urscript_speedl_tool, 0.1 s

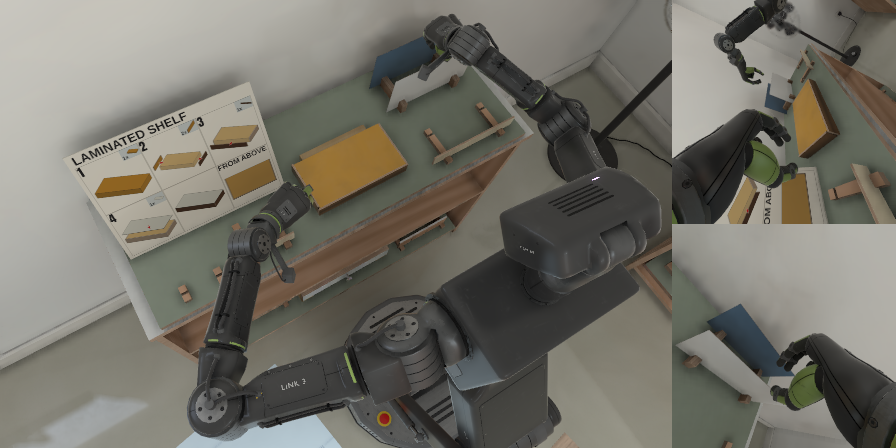R 309 988 868, 31 91 29, -53 -9 84, 30, tips 15 24 124, 24 69 126, 6 70 125, -10 40 66, -21 39 60. L -45 1054 473, -10 84 54, -79 26 -56, 34, tips 15 -22 124, 23 -71 126, 6 -72 125, -10 -40 66, -21 -39 59. Base. Camera 1222, 5 93 37, 100 -5 0

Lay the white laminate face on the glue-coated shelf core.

speedl(in_tool([0.010, 0.011, 0.083, 0.11, -0.23, -0.09]), a=5) # right
rq_move(173) # right
set_thumb([0.000, 0.000, 0.000]) # right
set_index([0.000, 0.000, 0.000]) # right
set_middle([0.000, 0.000, 0.000]) # right
set_ring([0.000, 0.000, 0.000]) # right
set_little([0.000, 0.000, 0.000]) # right
speedl(in_tool([0.000, 0.000, 0.000, 0.00, 0.00, 0.00]), a=5) # left
rq_move(165) # left
set_thumb([0.000, 0.000, 0.000]) # left
set_index([0.000, 0.000, 0.000]) # left
set_middle([0.000, 0.000, 0.000]) # left
set_ring([0.000, 0.000, 0.000]) # left
set_little([0.000, 0.000, 0.000]) # left
set_base([0.000, 0.000, 0.00])
